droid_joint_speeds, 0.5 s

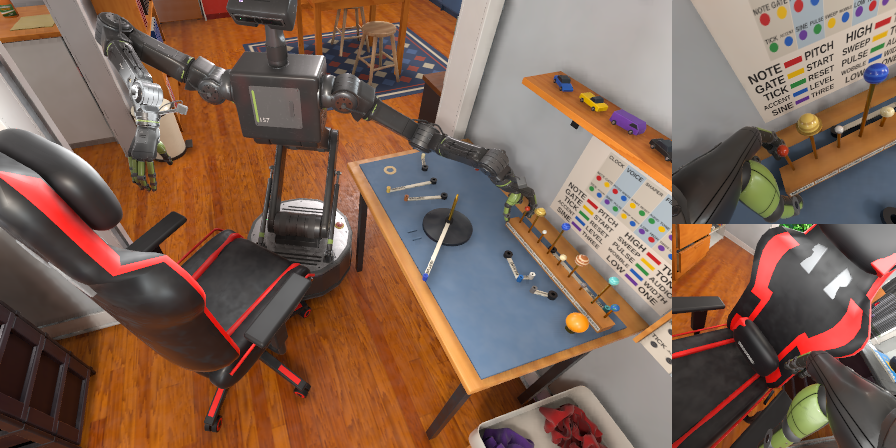R joints -1 120 8 136 83 -50 61, 380 -289 910, 0 0 -100, 100 0 0, 96, tips 15 -12 123, 21 106 124, 4 106 125, -13 107 122, -28 104 102. L joints -11 58 45 76 17 -84 81, 266 802 760, 28 13 -95, 42 -91 0, 58, tips 15 -10 124, 24 -83 125, 6 -83 126, -10 -40 66, -22 -39 59. Torso joints 259. Base. Camera 1136 338 1604, -67 -9 -74, -13 99 -1

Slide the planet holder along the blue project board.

[0.00, 0.00, 0.00, 0.00, 0.00, 0.00, 0.00, 0.00, 0.000, 0.000, 0.000, 0.000, 0.000, 0.000, 0.000, 0.000, 0.000, 0.000, 0.000, 0.000, 0.000, 0.000, 0.000, 0.00, -0.04, -0.02, -0.03, -0.03, 0.07, 0.01, 0.50, 0.000, -0.009, 0.000, 0.000, 0.008, 0.000, 0.000, 0.007, 0.000, -0.002, -0.002, 0.001, 0.000, 0.000, 0.000, 0.000, 0.000, 0.000, 0.000]
